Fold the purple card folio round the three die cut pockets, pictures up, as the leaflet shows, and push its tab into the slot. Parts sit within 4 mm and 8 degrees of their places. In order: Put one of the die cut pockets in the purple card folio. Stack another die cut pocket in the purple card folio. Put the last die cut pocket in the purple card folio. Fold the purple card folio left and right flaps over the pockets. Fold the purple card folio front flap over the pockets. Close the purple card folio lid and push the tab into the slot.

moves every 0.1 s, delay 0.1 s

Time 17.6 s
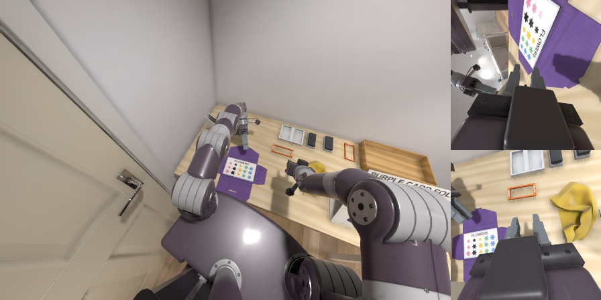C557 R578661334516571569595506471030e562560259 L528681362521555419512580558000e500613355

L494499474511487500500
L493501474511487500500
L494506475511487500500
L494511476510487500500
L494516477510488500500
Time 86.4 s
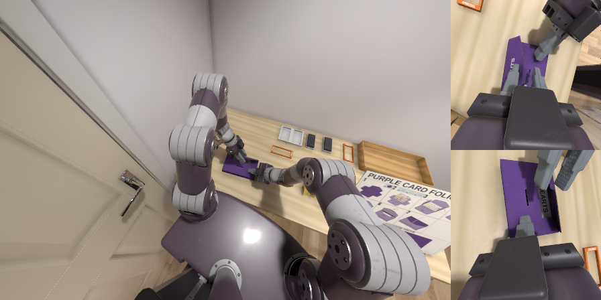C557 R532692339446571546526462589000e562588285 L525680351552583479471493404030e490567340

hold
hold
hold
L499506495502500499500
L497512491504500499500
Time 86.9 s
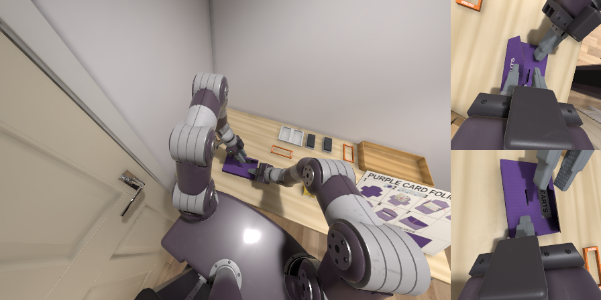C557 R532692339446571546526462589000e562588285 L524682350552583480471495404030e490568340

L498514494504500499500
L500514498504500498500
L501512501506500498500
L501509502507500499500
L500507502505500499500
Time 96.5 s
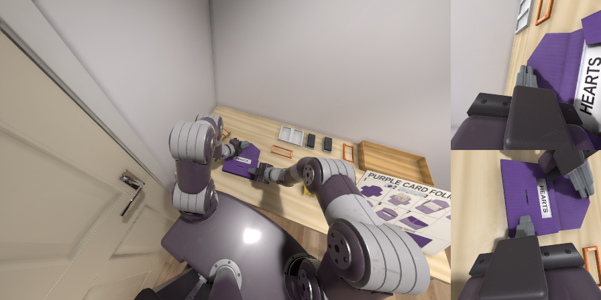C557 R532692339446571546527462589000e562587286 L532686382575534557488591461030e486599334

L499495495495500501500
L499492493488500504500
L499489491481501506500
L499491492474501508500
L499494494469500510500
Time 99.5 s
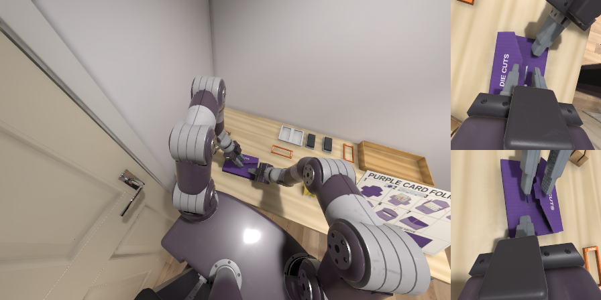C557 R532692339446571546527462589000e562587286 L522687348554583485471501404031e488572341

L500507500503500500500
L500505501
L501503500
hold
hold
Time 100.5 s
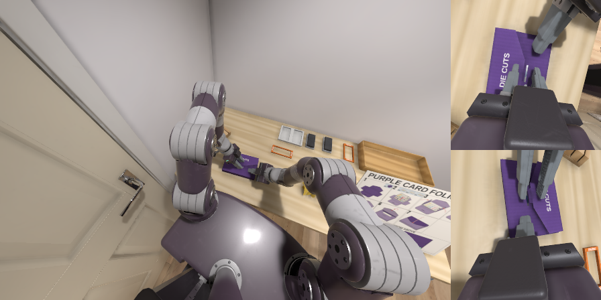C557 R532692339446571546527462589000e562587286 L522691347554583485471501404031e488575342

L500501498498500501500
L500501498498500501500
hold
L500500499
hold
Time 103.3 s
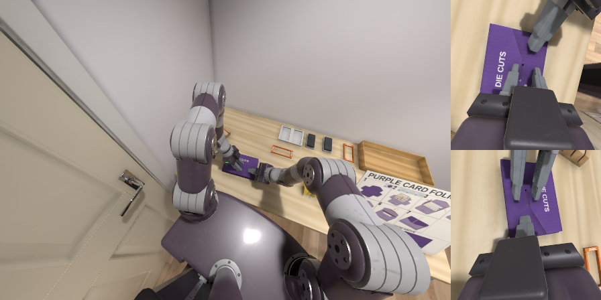C557 R532692338446571546526462589000e562587286 L521692345553583482471497404031e488576343

L500499497
hold
hold
L500499499
hold
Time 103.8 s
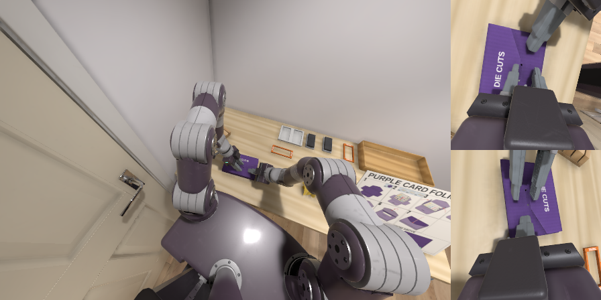C557 R532692339446571546526462589000e562587286 L521691344552583481471497404031e488575343

hold
hold
L501497500497500501500
L501496501493500502500
L502495504489500503500
L503496507488500504500
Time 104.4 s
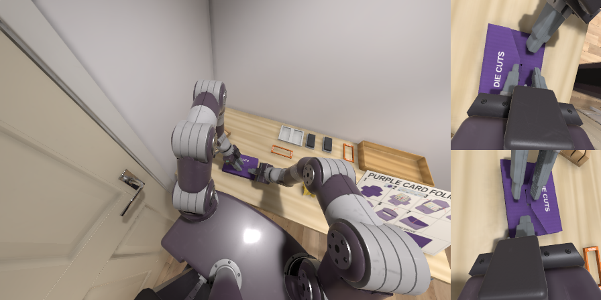C557 R532692339446571546526462589000e562587286 L521690345551582475471489405031e489575346

L504498512490500504500
L505499516493500503500
L506500518496500501500
L506502518
L505502516502500499500
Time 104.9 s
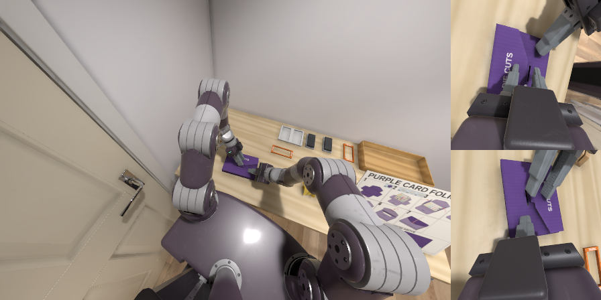C557 R532692338446571546526462589000e562587286 L523689353547580463472474408030e492579351

L505502514505499498500
L504502510509499497500
L503502507512500496500
L502500504513500497500
L500500501511500497500
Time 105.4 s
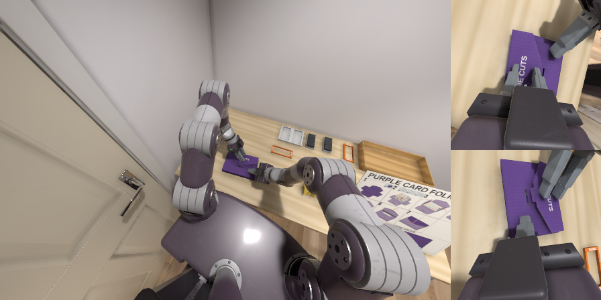C557 R532692339446571546526462589000e562587286 L526691359551582474471488405031e491578349

L500500500507500498500
hold
hold
L500499499500500500540
hold
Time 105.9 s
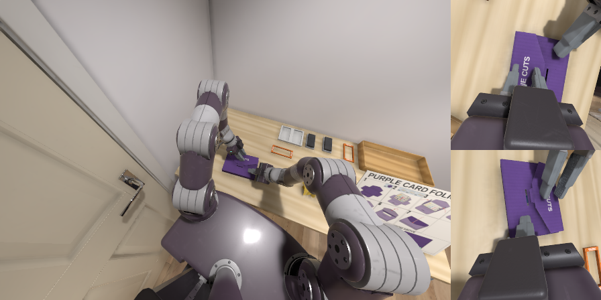C557 R532692339446571546526462589000e562587286 L526691359552583481471497404031e491577348

hold
hold
hold
L501499500499500500500
L501499501498500501500
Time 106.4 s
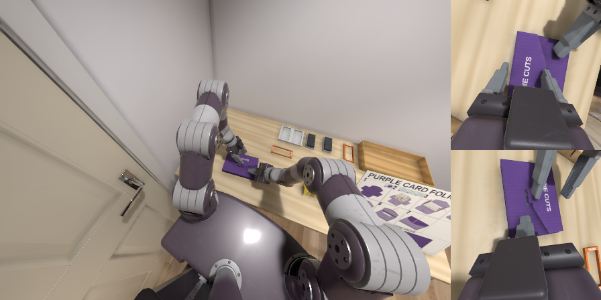C557 R532692339446571546526462589000e562587286 L525691359553583481471497404071e491578348

L501501501495500502500
L500502500493500502500
L500502499493500502500
L499501497495500502500
L499501495
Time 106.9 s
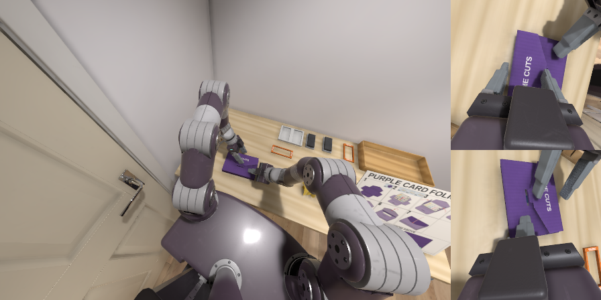C557 R532692338446571546526462589000e562587286 L526691359550582472471486405071e492580351

L499500495
hold
L500499498
hold
hold
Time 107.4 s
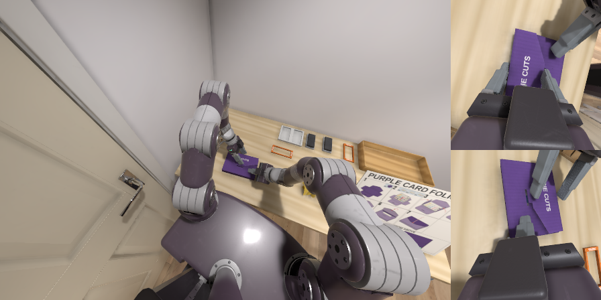C557 R532692339446571546526462589000e562587286 L525692358549582472471485405071e492580350

L500500498
L500501498
L500502498
L500502498
L500501498
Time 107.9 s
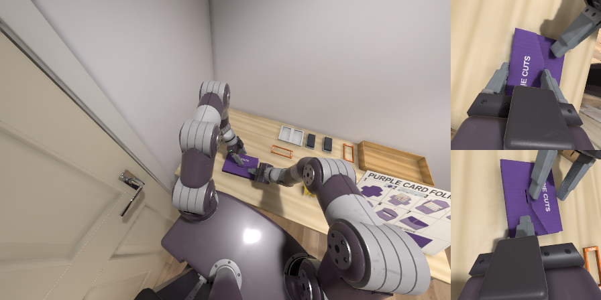C557 R532692339446571546526462589000e562587286 L525693358549582472471485405071e492580351

L500500498
L499500497
hold
L500500497
L500500497
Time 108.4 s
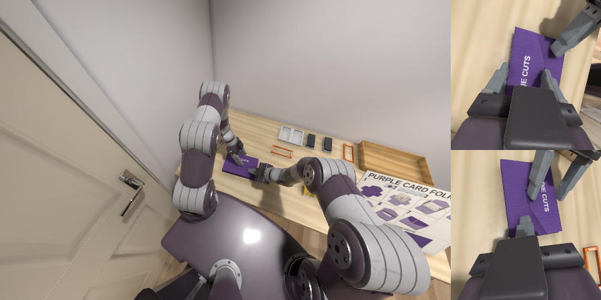C557 R532692338446571546526462589000e562587286 L525693357549582472471485405071e492580350

hold
L499500497
hold
L499500497
hold
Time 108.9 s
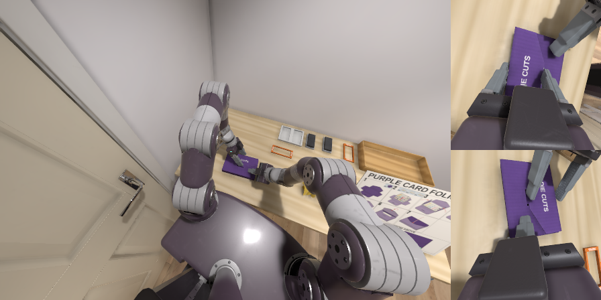C557 R532692338446571546526462589000e562587286 L525693357550582472471485405071e491580350

L500501497
L500502497
L500502497
hold
hold
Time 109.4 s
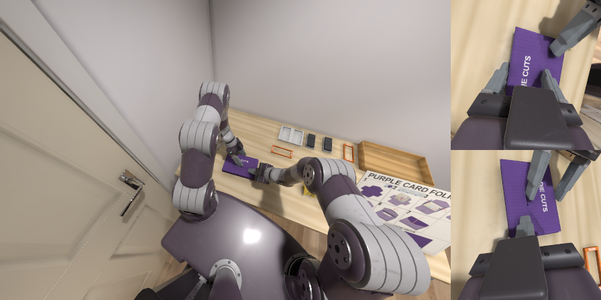C557 R532692338446571546526462589000e562587286 L525693356550582472471485405071e491581350

R499501498 L500500499
R499496498 L501497501
R499486498 L501488503501500500500
R500479499 L501480502
R500484499 L501485500501500499500
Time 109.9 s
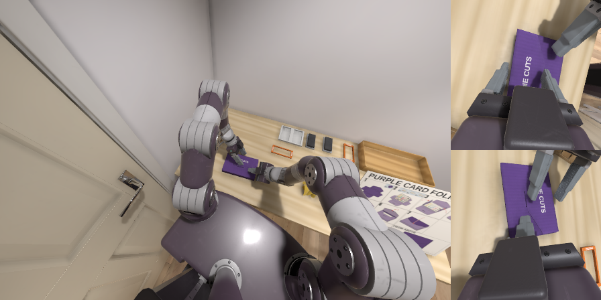C557 R532687338447571546526463589000e561582283 L525689357550582473471486405071e491576348

L501495499
hold
hold
R514483491500500500540 L489481501502500500500
R528467482501500500540 L479462503503500499500
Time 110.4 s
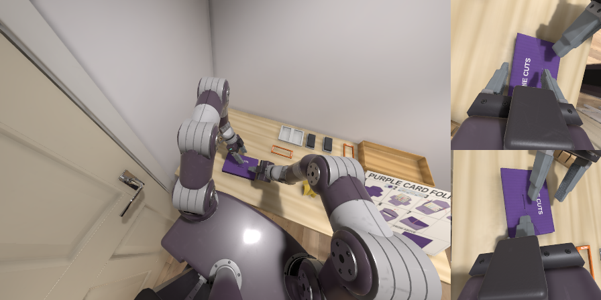C557 R534683336447571545526463589018e563579281 L523685357550582474471487405071e489573346

R532461478501500500540 L475455502503500499500
R529466481500500500530 L477459501503500499500
R518479489 L486475501
R506493496 L496492500
L500499501
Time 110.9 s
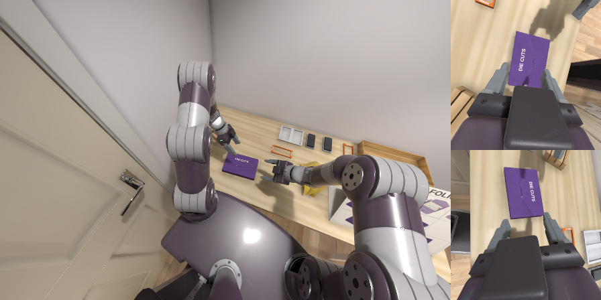C557 R546669330447571546526462589070e570566274 L514668359552583478472492404071e482560340

hold
hold
hold
R500499498 L500499498
R501499498 L500499498
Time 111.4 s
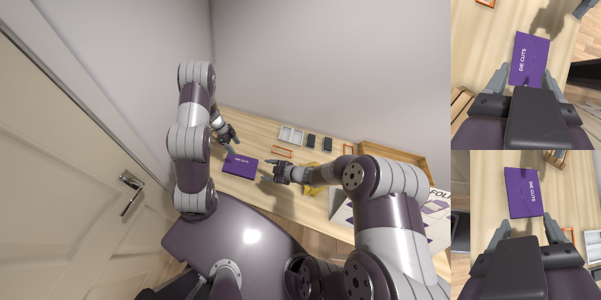C557 R546669330447571546526462589070e569566274 L514668359552583477471491405071e482560340

R501499498
R500499498
hold
hold
hold
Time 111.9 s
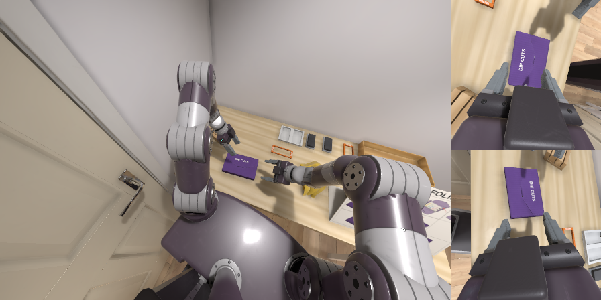C557 R546669329447571546526462589070e570566273 L514668359552583477471491405071e482560340

hold
hold
hold
hold
hold
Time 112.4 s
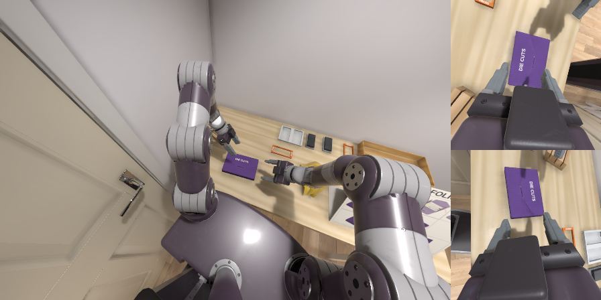C557 R546669329447571546526462589070e570566273 L514668359552583477471491405071e482560340

done
